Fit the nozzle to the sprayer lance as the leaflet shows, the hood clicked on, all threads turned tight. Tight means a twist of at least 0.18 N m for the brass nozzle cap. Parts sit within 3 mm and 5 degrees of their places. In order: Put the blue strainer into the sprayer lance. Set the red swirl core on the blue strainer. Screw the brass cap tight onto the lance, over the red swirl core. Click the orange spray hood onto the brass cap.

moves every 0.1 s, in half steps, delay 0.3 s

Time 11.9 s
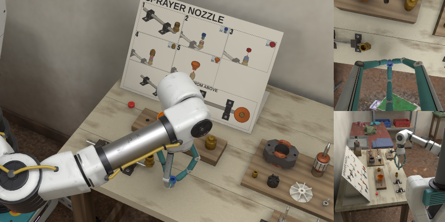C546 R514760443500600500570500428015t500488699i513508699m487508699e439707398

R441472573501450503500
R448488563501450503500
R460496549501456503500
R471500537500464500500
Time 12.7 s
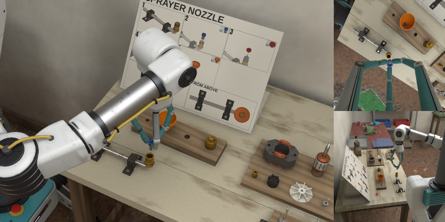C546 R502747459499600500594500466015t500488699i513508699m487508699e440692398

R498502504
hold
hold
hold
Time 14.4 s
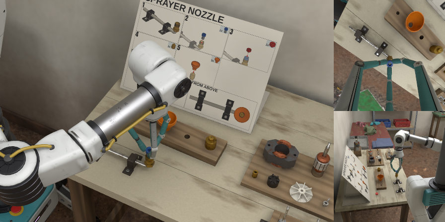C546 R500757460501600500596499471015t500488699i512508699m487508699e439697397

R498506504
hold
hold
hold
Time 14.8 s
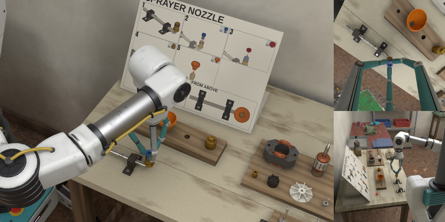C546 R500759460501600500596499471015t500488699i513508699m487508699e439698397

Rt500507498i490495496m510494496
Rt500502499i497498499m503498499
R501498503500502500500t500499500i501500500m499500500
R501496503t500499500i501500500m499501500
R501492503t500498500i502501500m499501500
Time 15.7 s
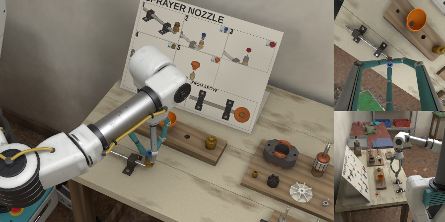C546 R500760460500600500596499470020t500486699i515509699m485509699e439699397

R489462546500498500500t500495500
R480470585500496500500
R471480614t500499501
R466490636500496500500
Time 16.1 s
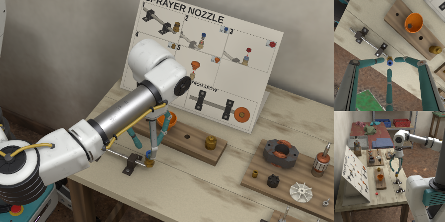C546 R500756461501600500595499470036t500476699i521513699m479512699e439697397

R463494646500496500500
R462498649500496500500
R462498649500496500500
R462504648500496500500
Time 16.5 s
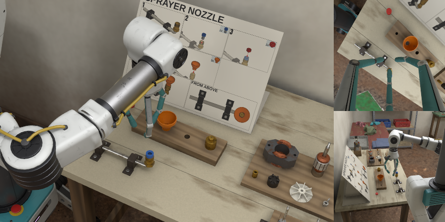C546 R496752479501600500596499472039t500474700i522513699m478513699e445695405

R464512644500496500500
R468532628500496500500
R473548606500496500500
R479558573502496501500
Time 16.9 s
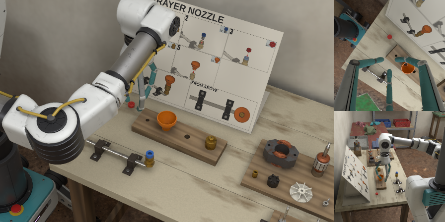C546 R490752502501600500597499474039t500474700i522513699m478513699e454694420

R487560545502496501500
R492552523
R495540513500496500500
R496526507
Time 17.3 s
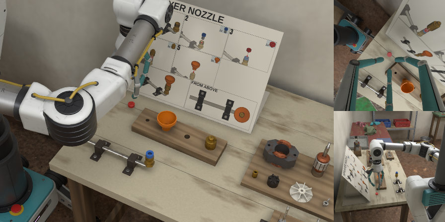C546 R486758517500600499597500476039t500474700i522513699m478513699e459697433

R498516504
R499510502
hold
hold
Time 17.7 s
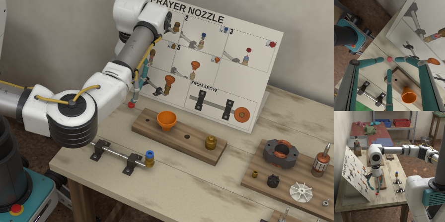C546 R485766519500600500598500478039t500474700i522513699m478513699e459701435

hold
hold
R499512502
R500524500
R500536500501500498500
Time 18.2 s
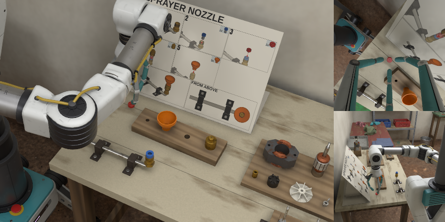C546 R486767519500600500598500478039t500474700i522513699m478513699e459702435

R500540500t500504500i499499501m501499501
R499536502t500504499i498498500m502498500
R501530503t500508498i492495498m508495498
R501520503t500504500i497498500m503498500
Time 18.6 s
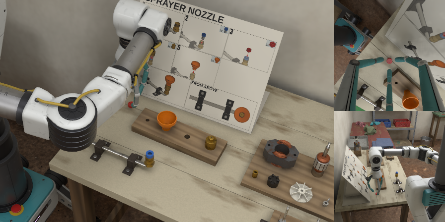C546 R486771519500600500598500478039t500474700i522513699m478513699e459703435

R499512502500502500500t500503501i497498501m503498501
Rt500503501i498499501m502499501
Rt500505500i496498500m504498500
Rt500505500i495497500m505498500
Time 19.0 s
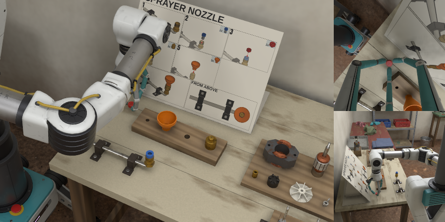C546 R486776519501600500598499478026t500482699i517510699m483510699e459706434

Rt500505500m504498500
Rt500501499i498499499m501499499
Rt500505498i493496497m507496497
Rt500509496i488493495m512493495
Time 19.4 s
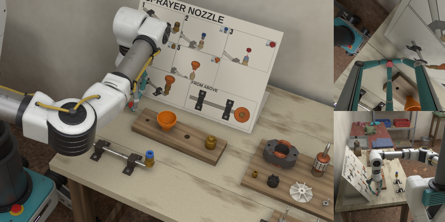C546 R486776519501600500597499478018t500486700i514508700m486508700e459707434

R499492502t500511496i486492495m514492495
R499484502
R499468502
R499450502t500509497
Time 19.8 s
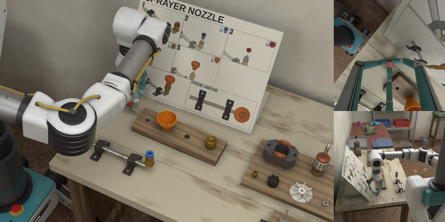C546 R486776519501600500597499478016t500488699i513507699m487508699e459707434

R500428500499498502500
R501408494
R504394480500494500500
R507392461500494500500
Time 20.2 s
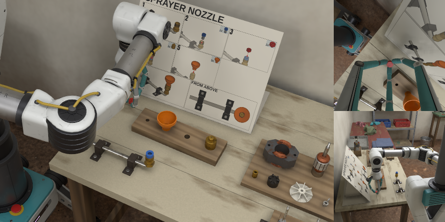C546 R486771519501600500597499478015t500488698i513507699m487507699e459705434

R513402437500492500500e484440449
R520420415500492500500e477436433
R525444398498492499500
R527466385498492499500
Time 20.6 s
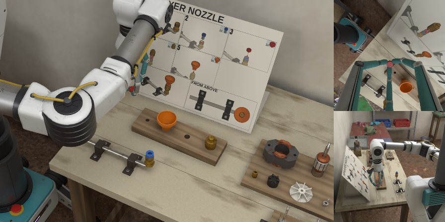C546 R487756515500600500598500480015t500488698i513507699m487507699e459696432

R528484379497492501500
R529492377499492502500
R529496377499492502500
R529498377498492499500
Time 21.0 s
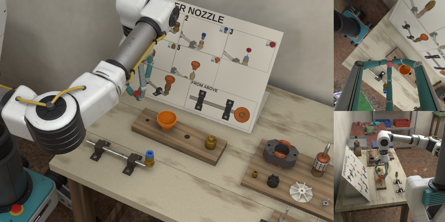C546 R491747499501600500599499485015t500488698i513507699m487507699e455688421

R528498383498492499500
R527498390498492499500
R523498406498492499500
R518500423498492499500
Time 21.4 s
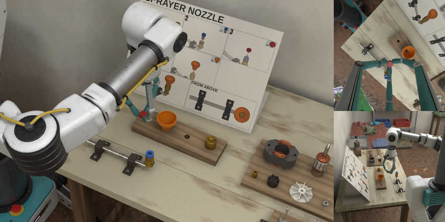C546 R496747479500600500599500489015t500488698i513507699m487507699e448688408

R512502443498492499500
R509502462
R505504478
R503506490
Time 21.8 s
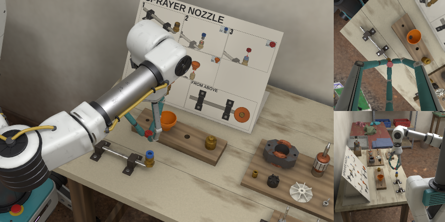C546 R499747466501600500600499493015t500488698i513507699m487507699e441689399

hold
hold
R499500502
hold
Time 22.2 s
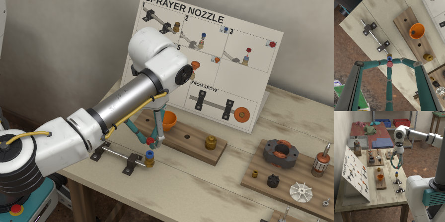C546 R500748460501600499600499495015t500488698i513507699m487507699e439689397

Rt500508498i486493495m514493495
hold
hold
R498506504
R496516503501498498500
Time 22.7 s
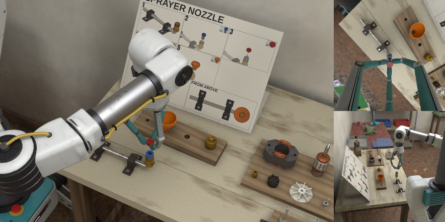C546 R500748460501600499600499495015t500488699i513507699m487508699e439689397

R496524503502498496500
R496526503
R496526503502500496500
R498526504
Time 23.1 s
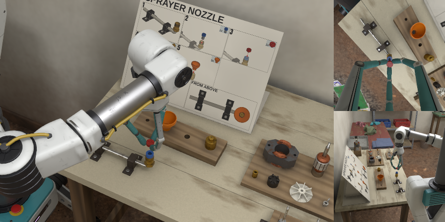C546 R500750460501600500600499496015t500488699i513507699m487507699e439690397

R499526502
R499524502499500497500
R499520502
R498516504
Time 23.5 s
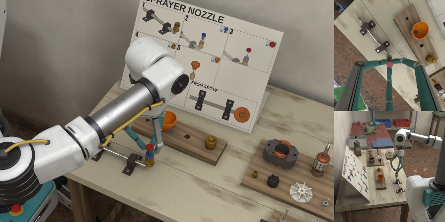C546 R500754460503600501600497496015t500488699i513507699m487507699e438693395

R498510504500500500500
R498506504
hold
hold
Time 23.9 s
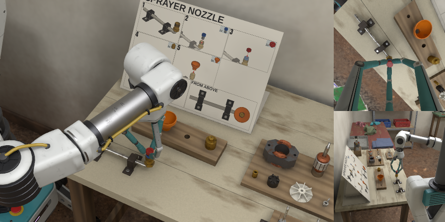C546 R500758460504600500600496496015t500488699i513507699m487507699e437694395

hold
Rt500504499i493496498m507496498
R499498502500502500500t500499500i500499500m501500500
Ri501500500m499500500
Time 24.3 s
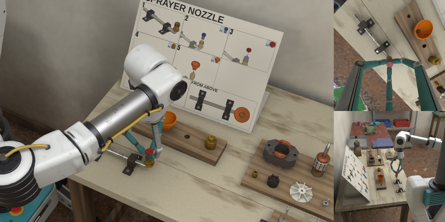C546 R500758460504600501600497496015t500488699i513508699m487508699e437695395

R499496502t500498500i501501500m499501500
R499492502t500498500i501501500m498501500
R499486502t500497500i502502500m498501500
R500476504t500491500i507504500m493504500
R502466505t500487500i510506500m490506500
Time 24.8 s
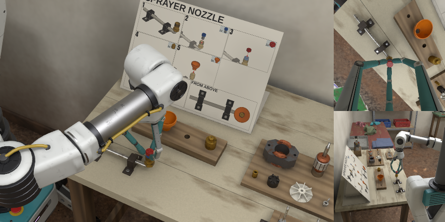C546 R500758460503600501600497495019t500486699i514508700m486508699e437695395

R518460512500502500500
R537460520500506500500
R563468531499512502500
R580478540499516502500
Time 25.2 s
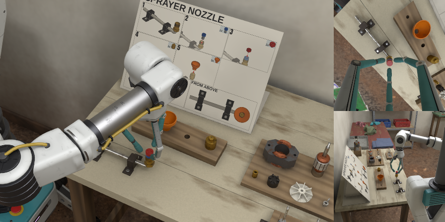C546 R500755460503600501600497495036t500476699i521512700m479512699e438694395

R593488547499520502500
R598494550499520502500
R601498549499520502500
R601500549498520499500
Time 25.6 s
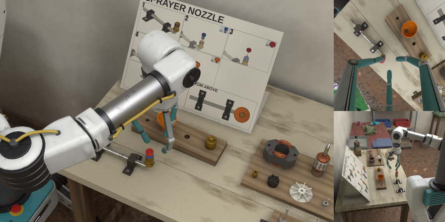C546 R508750464503600501599497490046t500471699i525515700m474515699e443690402

R601502549498520499500
R599506548498522499500
R585512541500522500500
R566520533500520500500
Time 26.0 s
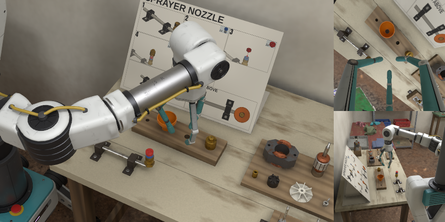C546 R522750470501600500598499480046t500471699i525515700m474515699e453689417

R542524522500518500500
R527524514498514499500
R511520508
R504514505
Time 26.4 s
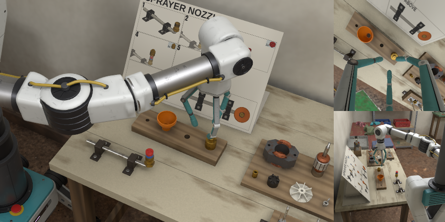C546 R538752478500600500595500468046t500471699i525515700m474515699e460688435

R501508503501502498500
hold
hold
hold
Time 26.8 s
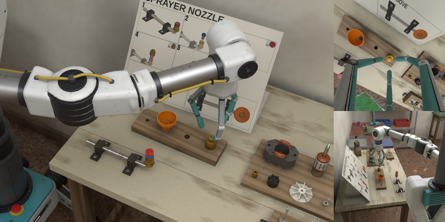C546 R541755479500600499593500462046t500471699i525515700m474515699e461689440

R498512504
R498524504
R498538504
R501544503
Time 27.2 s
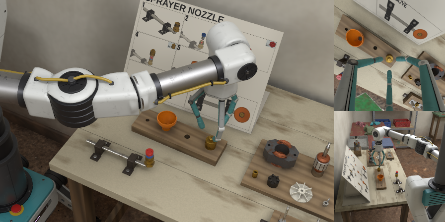C546 R542756479500600500592500462046t500471699i525515700m474515699e461690440

R499546502
R498544504t500502500i497498500m502499500
R498538504i496497499m504498499
R498530504t500507498i490494497m510494497
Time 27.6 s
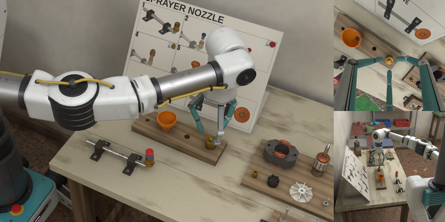C546 R542761479500600500592500462046t500471699i525515700m474515699e461692439

R499518502t500503500i497498500m503498500
R499512502t500503501i498499501m502499501
Rt500502502i499499502m497502502
Rt500504501i497498501
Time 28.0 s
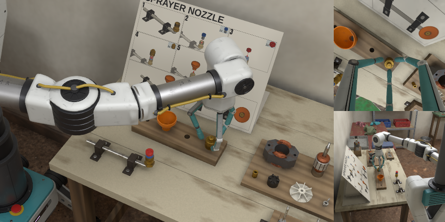C546 R542768479500600500592500462036t500474699i520512698m479512698e461696440

Rt500505500i496497500
Rt500506500i495497500
Rt500504498i495497498m505497498
Rt500507497i490494496m510494497
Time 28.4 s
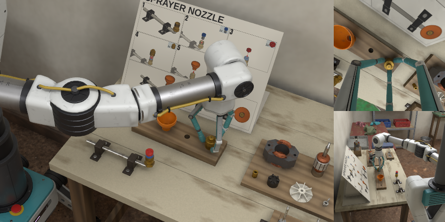C546 R542769479500600500592500462031t500479700i517510700m479512700e461697440

R496496503t500510496i486492494m515491495
R496490503m515492496
R496482503
R499466502
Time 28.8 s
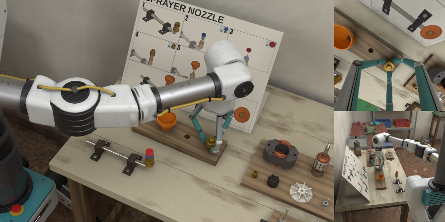C546 R542769479500600500592500462026t500482699i514508699m480512699e461697440

R497448501
R493424501500494500500m514491495
R486406497500488500500t500511497i484493494m517490494
R467394489498476499500t500513496i482492493m519489493
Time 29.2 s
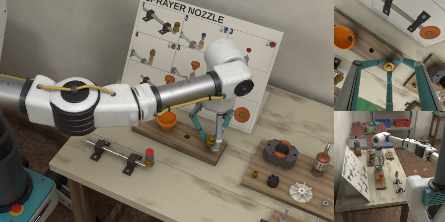C546 R542768479500600500592500462024t500483699i514507699m480512699e461696439

R446394478497468501500t500514495i480490492m521488492
R419410466499460502500
R396434456499458502500
R380460448499458502500t500513496m521487492
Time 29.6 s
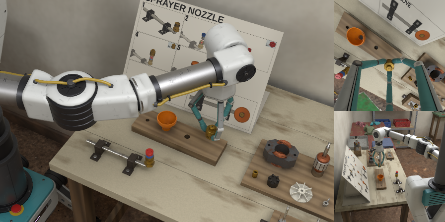C546 R540755479500600500594500467024t500484699i513507699m480512699e460689437

R375478445499458502500
R378490449499458502500
R387498453499456502500
R405500461501456503500
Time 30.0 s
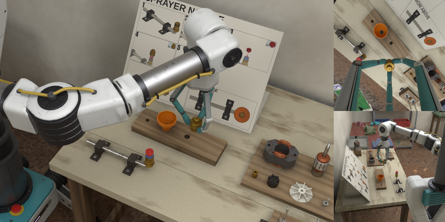C546 R526743472501600499599499488023t500484698i513507699m480512699e454684421

R421500469501458503500
R443500479501464503500
R460502486499472502500i480491492
R475504491499482502500
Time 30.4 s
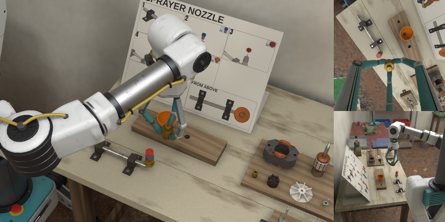C546 R509742464501600499599499512023t500484698i513507699m480512699e445686404

R486506497
hold
hold
R498500504
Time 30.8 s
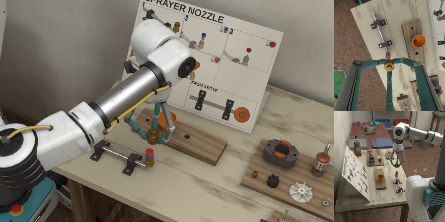C546 R501743461501600500596499528023t500484698i513508699m480512699e440687398

hold
hold
R498508504499496497500t500512496i480491492m522487491
R497516505500494496500
R495526504498492495500
